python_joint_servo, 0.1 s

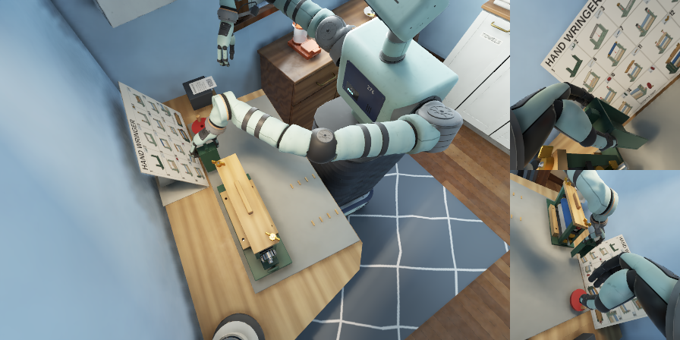R joints 56 93 -15 112 135 -91 27, 452 -307 316, 0 0 -100, 76 65 0, 23, tips 13 22 104, 17 58 105, 3 57 105. L joints 104 11 -73 49 84 -87 89, 645 -93 178, 0 0 -100, -100 0 0, 59, tips 13 -4 105, 18 -75 106, 3 -76 105. Torso joints 216. Base. Camera 642 394 875, -14 -43 -89, -91 42 -6
right.servo_j([0.969, 1.630, -0.267, 1.949, 2.358, -1.585, 0.465])
right.gripper.move(0.023)
right.move_thumb(0.013, 0.022, 0.104)
right.move_index(0.017, 0.058, 0.105)
right.move_middle(0.003, 0.057, 0.105)
left.servo_j([1.813, 0.189, -1.268, 0.849, 1.472, -1.511, 1.547])
left.gripper.move(0.059)
left.move_thumb(0.013, -0.004, 0.105)
left.move_index(0.018, -0.075, 0.106)
left.move_middle(0.003, -0.076, 0.105)
torso.move(0.216)
base.move(0.000, 0.000, 0.000)

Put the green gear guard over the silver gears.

right.servo_j([0.970, 1.630, -0.268, 1.949, 2.358, -1.586, 0.465])
right.move_thumb(0.013, 0.021, 0.104)
right.move_middle(0.003, 0.058, 0.105)
left.servo_j([1.820, 0.188, -1.262, 0.844, 1.478, -1.518, 1.543])
left.gripper.move(0.044)
left.move_thumb(0.014, -0.023, 0.104)
left.move_index(0.018, -0.064, 0.106)
left.move_middle(0.003, -0.067, 0.104)
